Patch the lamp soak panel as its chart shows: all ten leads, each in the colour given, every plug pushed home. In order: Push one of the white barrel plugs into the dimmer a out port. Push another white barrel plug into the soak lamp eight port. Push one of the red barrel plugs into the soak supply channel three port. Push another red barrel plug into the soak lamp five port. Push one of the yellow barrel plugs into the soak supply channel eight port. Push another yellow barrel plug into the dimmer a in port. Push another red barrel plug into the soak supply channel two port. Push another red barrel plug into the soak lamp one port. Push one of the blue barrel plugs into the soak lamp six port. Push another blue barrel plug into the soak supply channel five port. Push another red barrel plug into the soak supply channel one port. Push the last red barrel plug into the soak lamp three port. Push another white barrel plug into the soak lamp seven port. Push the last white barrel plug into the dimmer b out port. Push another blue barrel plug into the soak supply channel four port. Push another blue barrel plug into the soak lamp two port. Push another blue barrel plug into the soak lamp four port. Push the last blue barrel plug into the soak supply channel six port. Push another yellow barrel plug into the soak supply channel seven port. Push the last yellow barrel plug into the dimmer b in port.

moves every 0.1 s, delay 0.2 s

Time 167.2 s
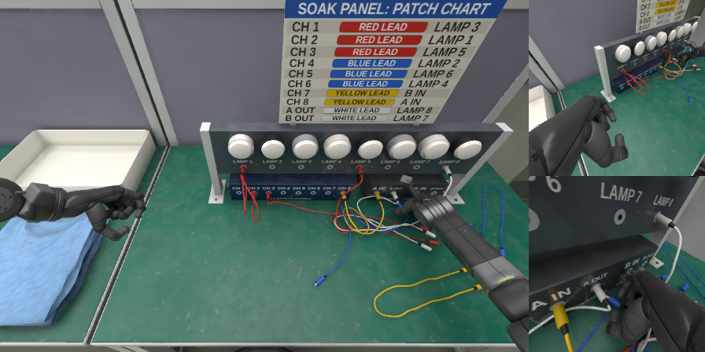C547 R615672368477591533582500557012t518528606i517566608m507543574r491540566l479539560e609609261 L430616317546586480469494405013t518473607i517433608m507456574r490460566l479461559e362557238 E500547

hold
hold
hold
hold
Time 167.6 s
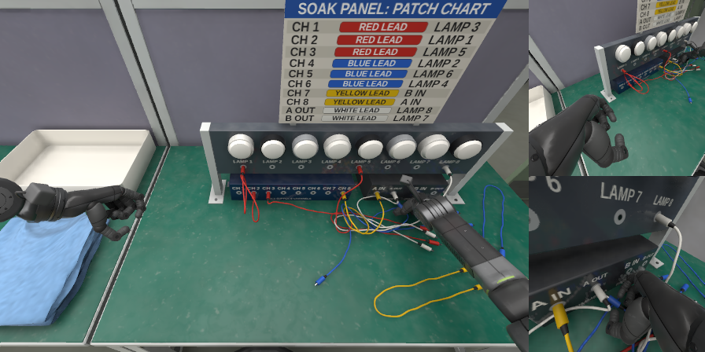C547 R615672368477591533582500557012t518528606i517566608m507543574r491540566l479539560e609609261 L430616317546586480469494405013t518473607i517433608m507456574r490460566l479461559e362557238 E500547

hold
hold
hold
hold
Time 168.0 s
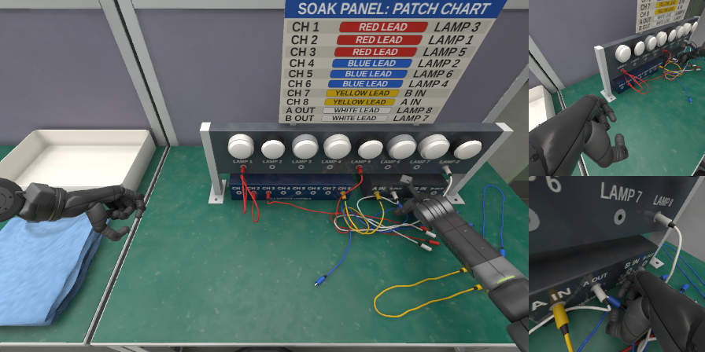C547 R615672368477591533582500557012t518528606i517566607m507543574r491540566l479539560e609609261 L430616317546586480469494405013t518473607i517433608m507456574r490460566l479461559e362557238 E500547

Rl500501500
hold
hold
hold
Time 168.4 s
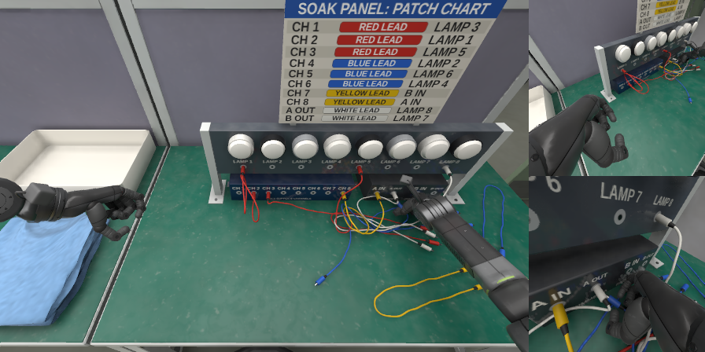C547 R615672368477591533582500557012t518528606i517566608m507543574r491540566l479539559e609609261 L430616317546586480469494405013t518473607i517433608m507456574r490460566l479461559e362557238 E500547

hold
Rl500499501
hold
hold
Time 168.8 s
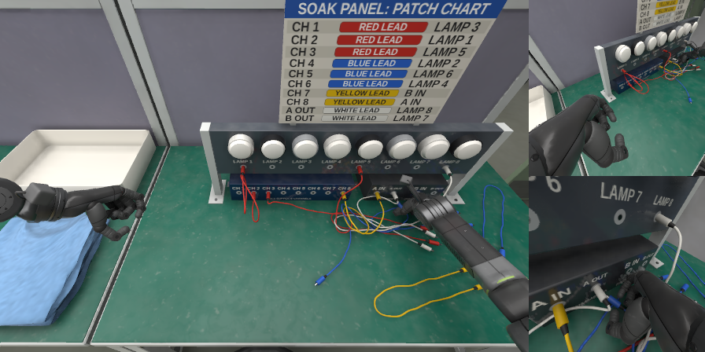C547 R615672368477591533582500557012t518528606i517566608m507543574r491540566l479540560e609609261 L430616317546586480469494405013t518473607i517433608m507456574r490460566l479461559e362557238 E500547

Rl501500500
hold
hold
Rl500500499
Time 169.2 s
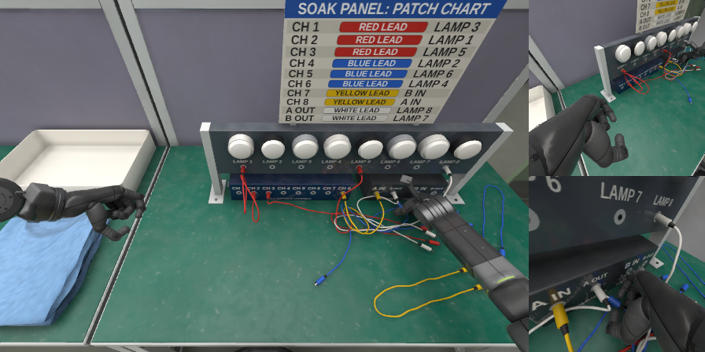C547 R615672368477591533582500557012t518528606i517566608m507543574r491540566l479539560e609609261 L430616317546586480469494405013t518473607i517433608m507456574r490460566l479461559e362557238 E500547

hold
hold
Rt500501500i500499500
Rt500505500i500495500
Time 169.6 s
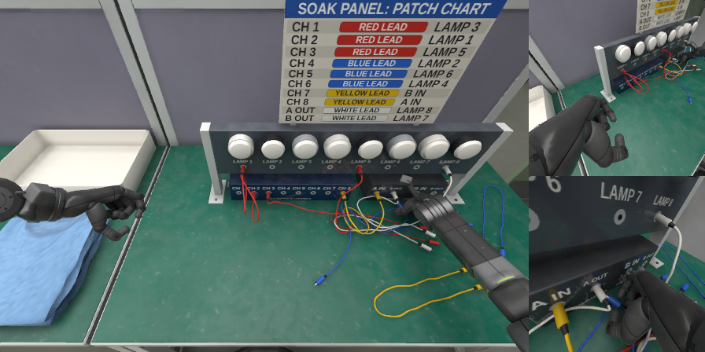C547 R615672368477591533582500557012t518528606i517566607m507543574r491540566l479539560e609609261 L430616317546586480469494405013t518473607i517433608m507456574r490460566l479461559e362557238 E500547

hold
Ri501495500
Rt500502500i501495500
Ri501495500
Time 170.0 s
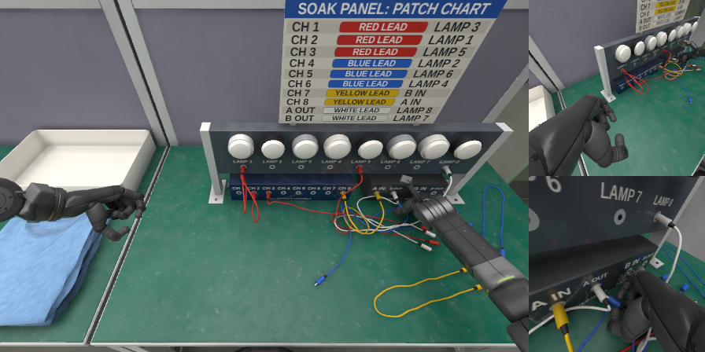C547 R615672368477591533582500557006t518532606i518562608m507543574r491540566l479539559e609609261 L430616317546586480469494405013t518473607i517433608m507456574r490460566l479461559e362557238 E500547

Rt500502500i500495500
Rt500503500i499500500
Rt501503498i501496498
R500496499t501503498m500500498r499500498l500500499
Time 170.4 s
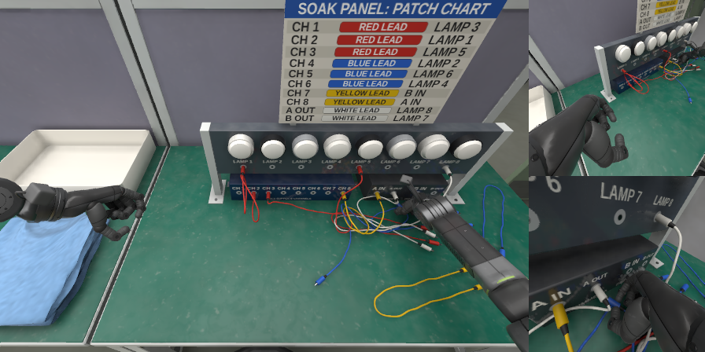C547 R615672368477591533582500557002t517533607i518557608m507543574r491540566l479539559e609609261 L430616317546586480469494405013t518473607i517433608m507456574r490460566l479461559e362557238 E500547

R500491499t500503498i501495498l500500498
R500484497500501501500t500504498i500495498m500500497r500501498
R499479494499501502500t500505498i500494498r500501498l500501498
R497474486498503504500t501506498i501493497m500500498r500501498
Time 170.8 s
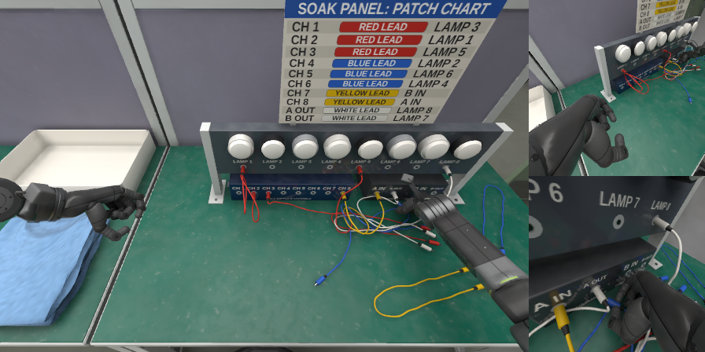C547 R615670368477591533582500557001t518534606i519556608m507544572r490540564l479539558e610609261 L430616317546586480469494405013t518473607i517433608m507456574r490460566l479461559e362557238 E500547

R494469478496505507500t501507497e521484484
R491467467494508511500t501508496i502492495m500500498r500500498l500500499
R489468459492510515500t501509496i502491495l500500498
R484472459491511519500t501510495m500500498
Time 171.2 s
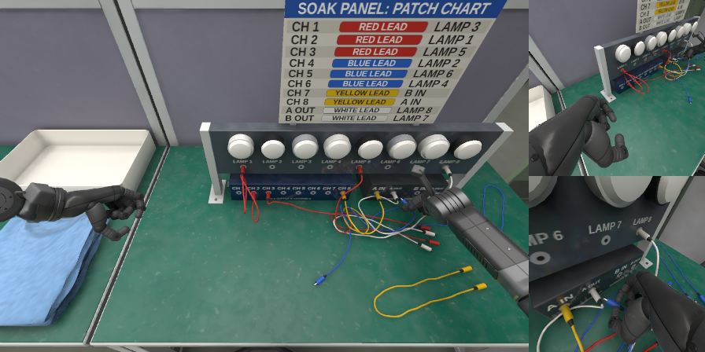C547 R613659361472591532585508552001t517534607i518556608m507544570r490541562l479540556e615605256 L430616317546586480469494405013t518473607i517433608m507456574r490460566l479461559e362557238 E500547

R481474466491513521500i501490494
R478478479492514522500t501511495r500501499
R477482490493514522500t501512494i502489493
R477486500494514523500
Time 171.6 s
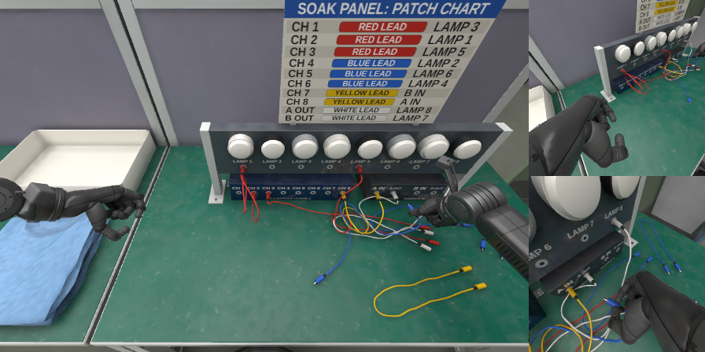C547 R606648346455585528587535535001t517534607i518556608m507544568r490541561l478540555e623598247 L430616317546586480469494405013t518473607i517433608m507456574r490460566l479461559e362557238 E500547

R479488508495514523500t502513493i502488492m500500499
R485491516496514523500m500501498r500500498l500501499
R490493524497514523500t502511494i498490494m500500497r500501497l501501498
R494495532498513520500m500500497
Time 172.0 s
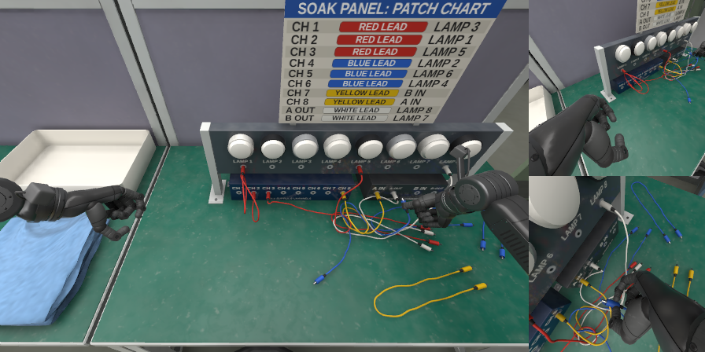C547 R596642347436569534576563514000t517534607i521556609m507544567r490542560l478540555e622600249 L430616317546586480469494405013t518473607i517433608m507456574r490460566l479461559e362557238 E500547

R497495536499510516500m500501498r500501498l500501498
R498495534500507511500m500501498
R500496527500504505500t502513492i503488492
R500497515t502514492i503487492r499500499l500500499
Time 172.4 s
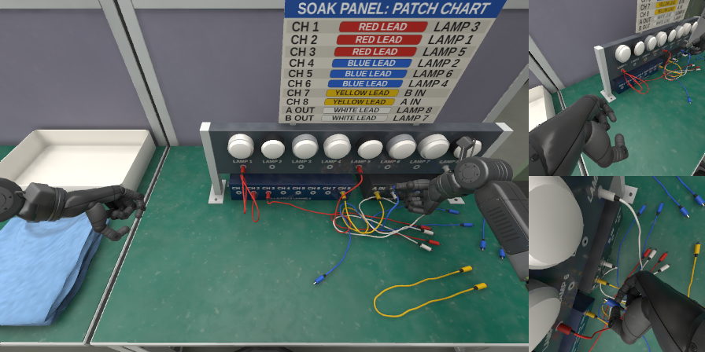C547 R594639360426552543558581501001t517534607i518556609m507545564r490543557l478542552e614604259 L430616317546586480469494405013t518473607i517433608m507456574r490460566l479461559e362557238 E500547

R500498506t502511494i502490494
hold
hold
Rr500501500
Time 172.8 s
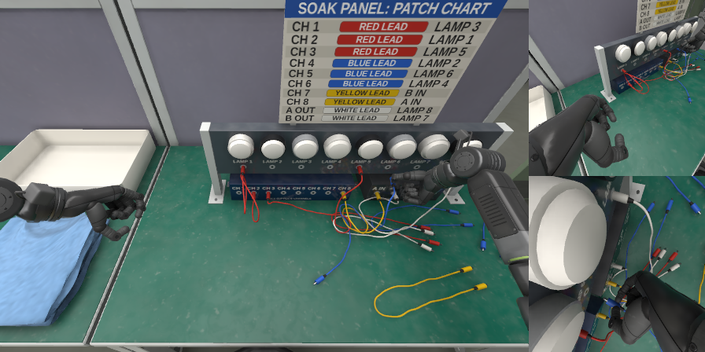C547 R593638366426550545556583500001t517534607i518556609m507545563r490543556l478542551e611604266 L430616317546586480469494405013t518473607i517433608m507456574r490460566l479461559e362557238 E500547

hold
hold
R501499499
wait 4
R503498508499493500500
R504497515497487500500
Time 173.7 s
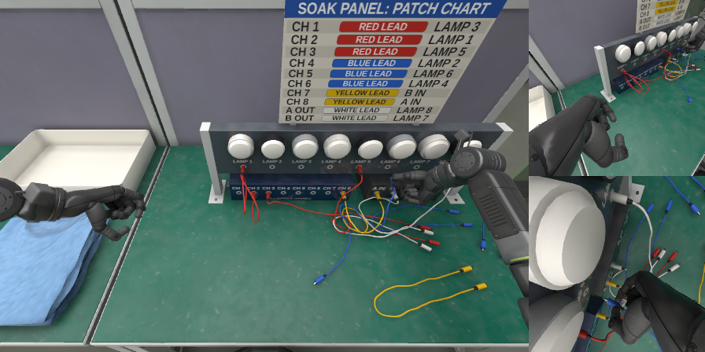C547 R594638366426550545556583500001t517534607i518556609m507545563r490543556l478542551e611604266 L430616317546586480469494405013t518473607i517433608m507456574r490460566l479461559e362557238 E500547

R503497519498489500500t502512493i503489493
R500499517t501511494i502490494
R500499513
R500498508
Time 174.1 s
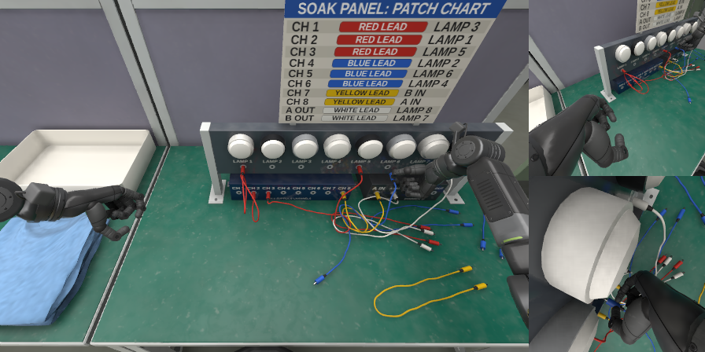C547 R594637370421551534556583505001t517534607i518556609m507545563r490543556l478542551e609600274 L430616317546586480469494405013t518473607i517433608m507456574r490460566l479461559e362557238 E500547

R501498505501503500500t502511494
R501499504503505500500
R501498503505507500500
R501498503506508500500t502513493i503488492
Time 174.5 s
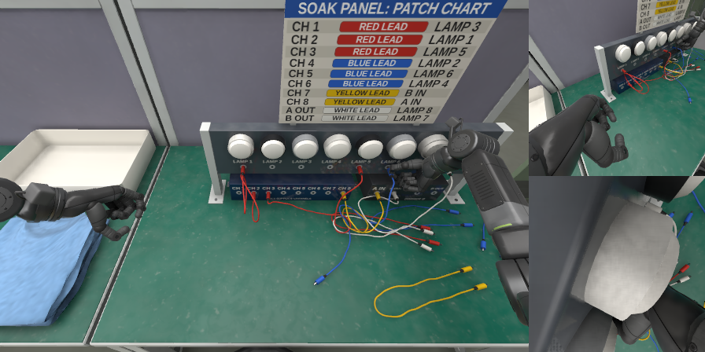C547 R595637375422551535556583505001t517534607i518556609m507545563r490543556l478542551e606599278 L430616317546586480469494405013t518473607i517433608m507456574r490460566l479461559e362557238 E500547

R501498503t502515492i503486491
Rt503517490i504484489
Rt503519489i504482488
Rt504520487i505481486
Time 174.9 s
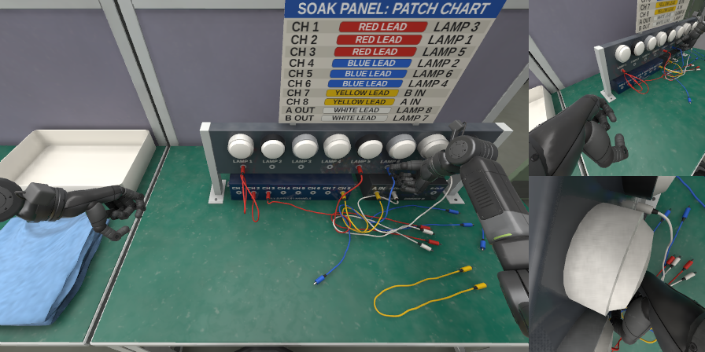C547 R595637376425549544556582505001t517534607i518556609m507545563r490543556l478542551e607602275 L430616317546586480469494405013t518473607i517433608m507456574r490460566l479461559e362557238 E500547

Rt504521486i505480485
hold
R500497503500501500500
R500497504498502500500
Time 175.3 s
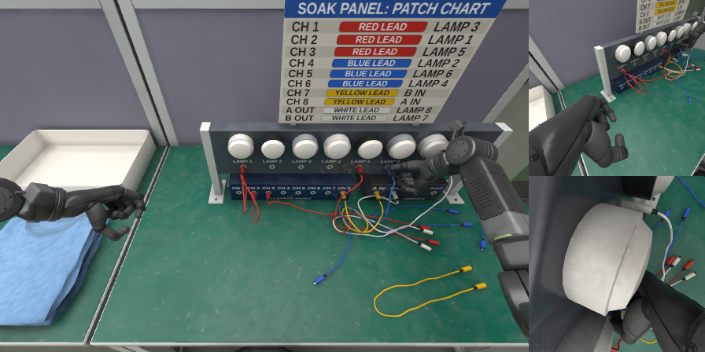C547 R595637376425549545556582505001t517535607i518556609m507545563r490543556l478542551e607602275 L430616317546586480469494405013t518473607i517433608m507456574r490460566l479461559e362557238 E500547

R500497506
R500497507
R500496508
R500497509
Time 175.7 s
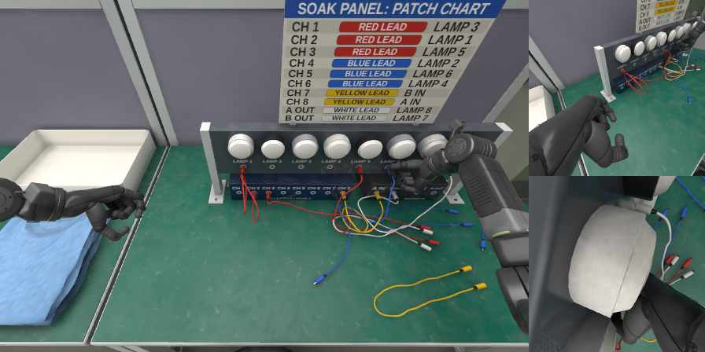C547 R595637377426550545557582502001t516535607i518556609m507545563r490543556l478542551e606601276 L430616317546586480469494405013t518473607i517433608m507456574r490460566l479461559e362557238 E500547

R500497510
R499497510
hold
hold
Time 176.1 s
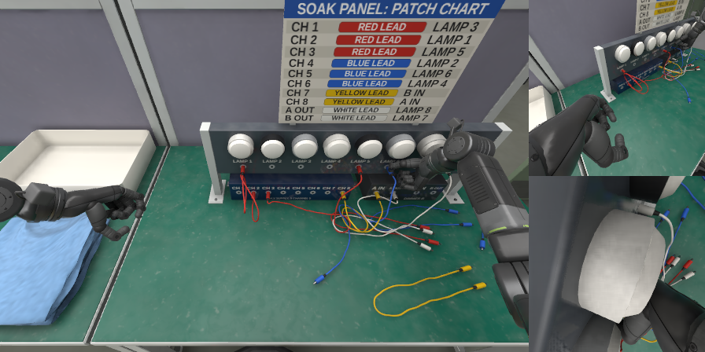C547 R595637378426550544557582502000t514536606i518557609m507545563r490543556l478542551e605601278 L430616317546586480469495405013t518473607i517433608m507456574r490460566l479461559e362557239 E500547

hold
hold
hold
R499497504500503501500
R498497501499506501500
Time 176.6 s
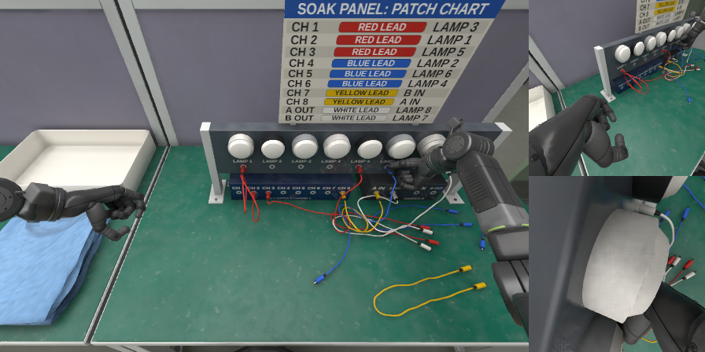C547 R595637379426550545557582502000t514536606i518557609m507545563r490543556l478542551e605600279 L430616317546586480469495405013t518473607i517433608m507456574r490460566l479461559e362557239 E500547

R498497502
R499497504
R499497506500500500500
R499496508
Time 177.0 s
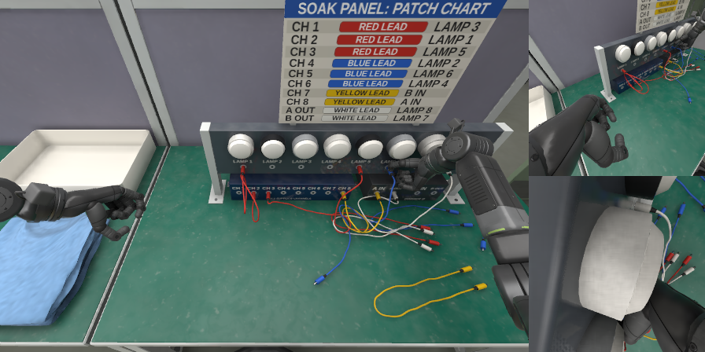C547 R595637378428550548556583497000t515536606i518557609m507545563r490543556l478542551e605601277 L430616317546586480469494405013t518473607i517433608m507456574r490460566l479461559e362557238 E500547

R499496509
R500496509
R500496509
hold
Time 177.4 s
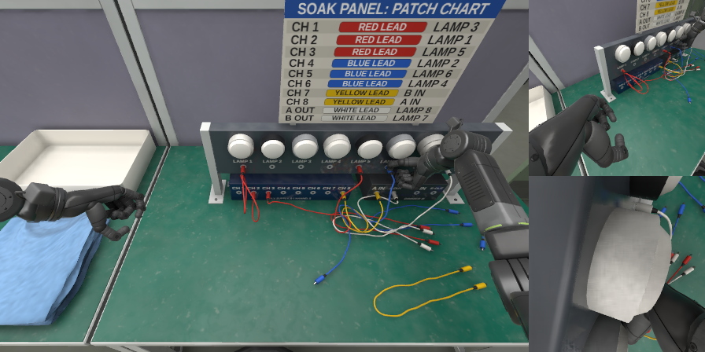C547 R595637379428551547556583497000t515536606i518557609m507545563r490543556l478542551e605600279 L430616317546586480469495405013t518473607i517433608m507456574r490460566l479461559e362557239 E500547

hold
R500497503t505515492i504483489e503497499
R501498499t501505498i501494497e506499494
R501499498t500499500i500501500
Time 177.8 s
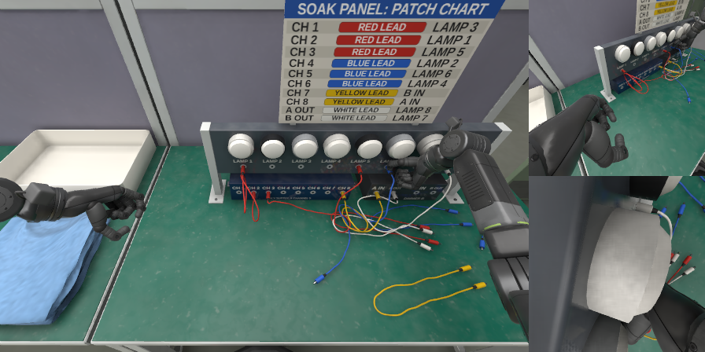C547 R595637380428551548556583497000t514536606i518557610m507545563r490543556l478542551e604600280 L430616318546586480469495405013t518473607i517433608m507456574r490460566l479461559e362557239 E500547

R501498497t500499500
R505494490t500498500i500502500
R511490481500499499500t500497500i500502500
R514487470500496496500t500494500i499507499m500500502r500499501l500499501
